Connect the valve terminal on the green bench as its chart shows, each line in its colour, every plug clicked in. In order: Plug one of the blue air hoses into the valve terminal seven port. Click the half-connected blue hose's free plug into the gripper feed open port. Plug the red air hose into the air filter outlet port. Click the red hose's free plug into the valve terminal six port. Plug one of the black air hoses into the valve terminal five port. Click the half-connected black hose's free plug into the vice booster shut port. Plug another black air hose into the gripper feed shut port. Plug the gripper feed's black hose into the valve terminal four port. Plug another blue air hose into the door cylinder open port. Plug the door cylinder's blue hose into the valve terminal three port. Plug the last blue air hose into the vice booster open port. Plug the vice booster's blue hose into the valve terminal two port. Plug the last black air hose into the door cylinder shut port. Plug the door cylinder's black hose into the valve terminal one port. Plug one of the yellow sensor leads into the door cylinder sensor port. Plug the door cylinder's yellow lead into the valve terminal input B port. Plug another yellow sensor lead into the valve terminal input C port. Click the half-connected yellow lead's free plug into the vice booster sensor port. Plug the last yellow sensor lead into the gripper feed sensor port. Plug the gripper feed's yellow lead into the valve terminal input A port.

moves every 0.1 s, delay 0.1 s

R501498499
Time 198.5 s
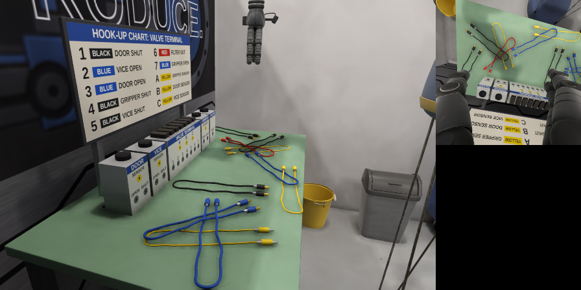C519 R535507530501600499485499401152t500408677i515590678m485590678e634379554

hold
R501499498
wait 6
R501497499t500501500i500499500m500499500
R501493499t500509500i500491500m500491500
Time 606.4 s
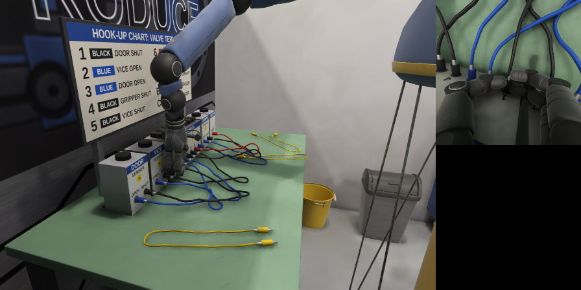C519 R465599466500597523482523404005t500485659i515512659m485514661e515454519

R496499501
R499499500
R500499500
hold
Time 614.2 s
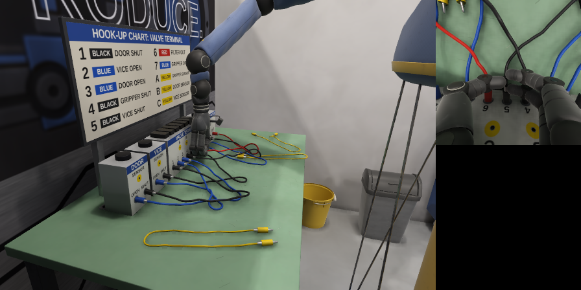C519 R483599502501600499470500404000t500484658i515504661m485508660e546449563

R490500504
R489500504t500502499
Rt500503499m500496499
Ri500495497m500495498
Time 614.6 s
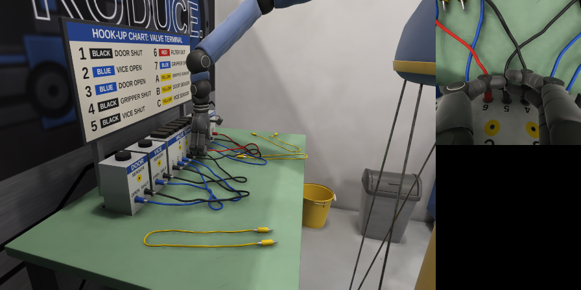C519 R483599502501600499471499404000t500484658i515504661m485508660e545448562

Rt500504498
hold
Rt500505498i500494497m500494498
Ri500494496
R491500504t500506497i500493496m500494497
R494500503t500507497m500493497
R496500502i500493495
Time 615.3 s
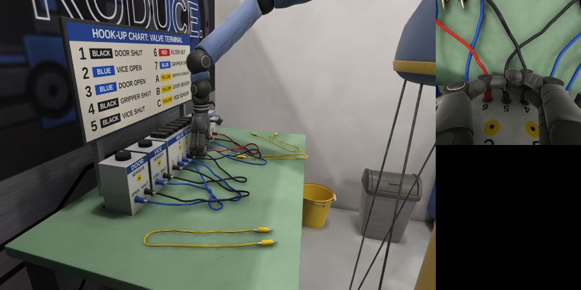C519 R483599502500600499472499404000t500484658i515504661m485507660e546449562

R499500501t500507496m500492496
R500500501t500508496i500492495
Rm500491496
Rt500509495i500491494
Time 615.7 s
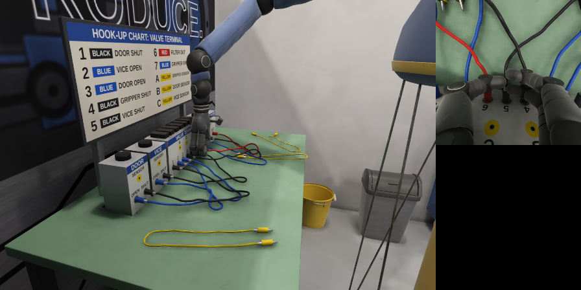C519 R483599502500600499471499404000t500485658i515504661m485507660e546448563

Rm500491495
Rt500510495m500490495
Rt500509495i500492494m500491495
Rt500502497i500501497m500500497
Rt500494500i500514499m500511500
Rt500489501i500520499m500516500
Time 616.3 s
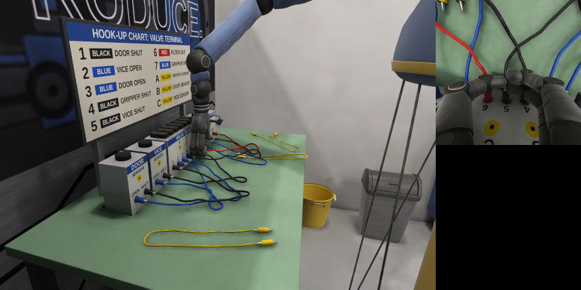C519 R483599502501600499470499405000t500485658i515504661m485508660e546448563

Rt500488502i500519500m500517501
Rt500490501i500511500m500517502
Rt500493501i500504500m500515502
Rt500494501m500511502
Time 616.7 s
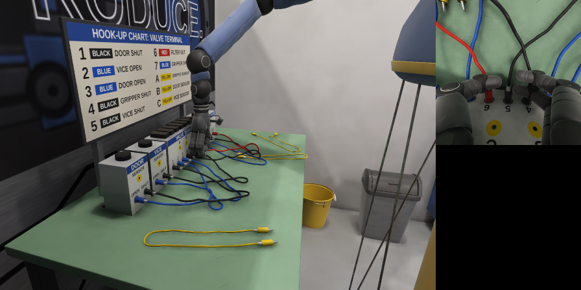C519 R483599502501600499470499405022t500476658i515523660m485519658e546448563

Rm500510503
hold
Rt500497502m500507504
Rt500498502
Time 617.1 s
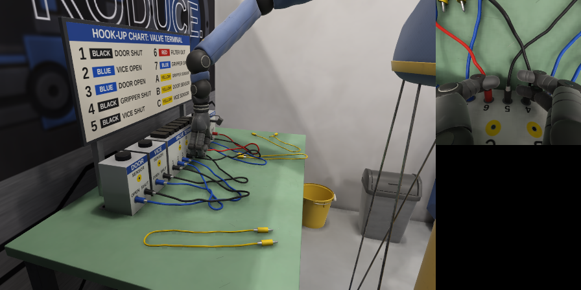C519 R483599502501600499470499405030t500472658i515525660m485525658e546448563

Rm500506504
Rt500499502m500506505
R500496499
R502487499m500505504
R505477496500499499500t500500501
R511470489501493499500t500502500m500499500e501483503
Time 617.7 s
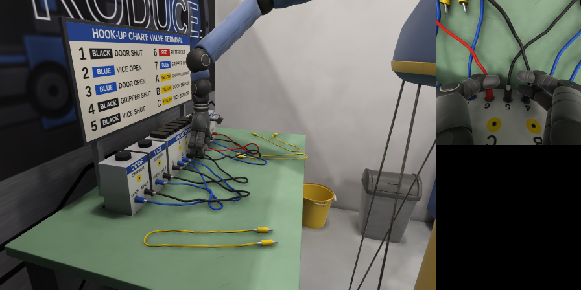C519 R483598502501600499470499405031t500472659i515525660m485528662e547447564

R516471476501484500500t500502499m500495498
R521483458502471500500m500494497
R522493446503461499500t500501499
R521499443503455499500e468496466
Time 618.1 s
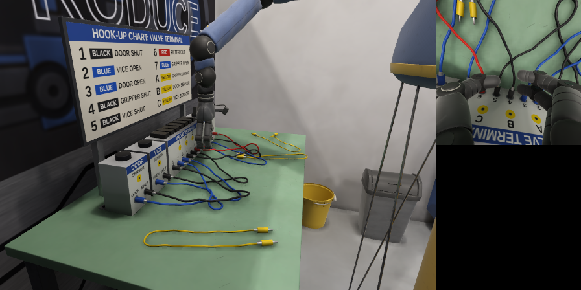C519 R489587493501600501493501400029t500474659i515525660m485526661e545441563

R520500446502453500500e471495467
R519500450502453501500e474495469
R519499454502453501500e482509477
R518498455501452501500e486512481
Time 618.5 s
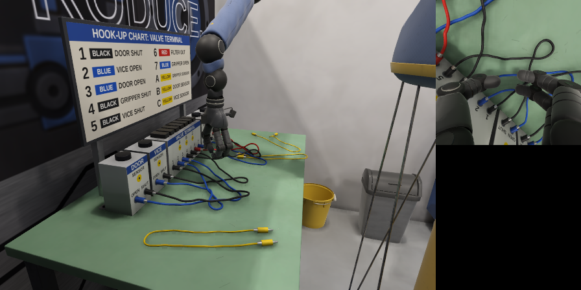C519 R497588470498600504557504418028t500474659i515525660m485524660e532439549

R518500457501452501500e484506477
R516498457500452502500e483498473
R516499457500453502500e484497476
R517499457500452502500e486500477
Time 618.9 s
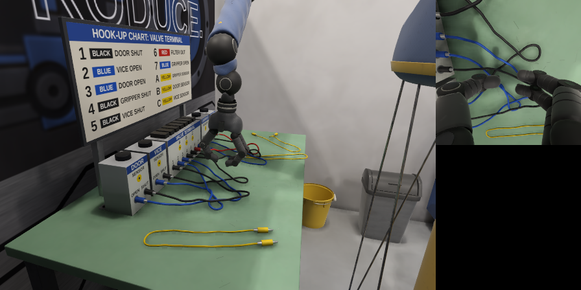C519 R504588452493600503597507475028t500474659i515525660m485524660e524441538

R516499457499452502500e487499478
R518499457499452502500e493513487
R517499457499452502500e494516488
R518499456498452502500e492510481
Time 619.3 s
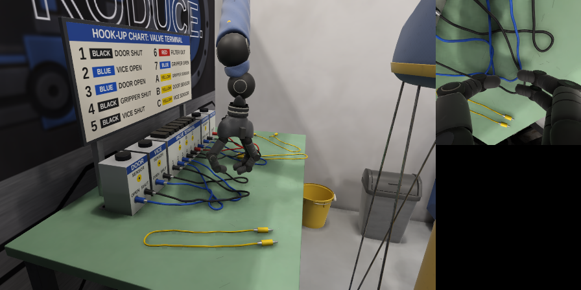C519 R510588434491600496590510543028t500474659i515525660m485524660e518442528

R518500453498452501500e487501472
R519500449498452501500e485499465
R519500446498453500500
R521502445498457500500
